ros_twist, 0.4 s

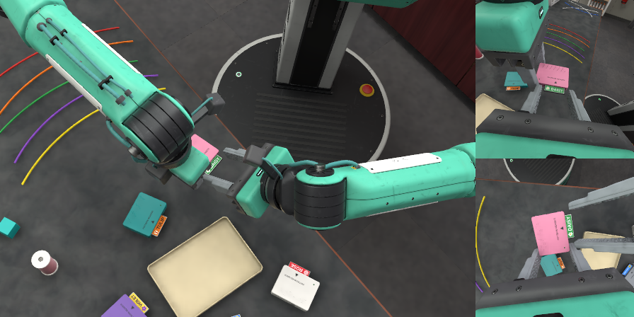R 536 -276 112, -14 9 -99, 50 86 1, 54. L 523 -211 121, -39 -71 -59, -87 49 0, 50. Camera 887 -191 949, -42 1 -91, -11 99 6

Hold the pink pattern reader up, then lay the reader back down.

right_twist: {linear: {x: -0.032, y: -0.003, z: -0.021}, angular: {x: 0.00, y: 0.01, z: -0.69}}
right_gripper: {position: 0.044}
left_twist: {linear: {x: 0.045, y: 0.147, z: 0.057}, angular: {x: -0.01, y: 0.00, z: 0.00}}
left_gripper: {position: 0.055}
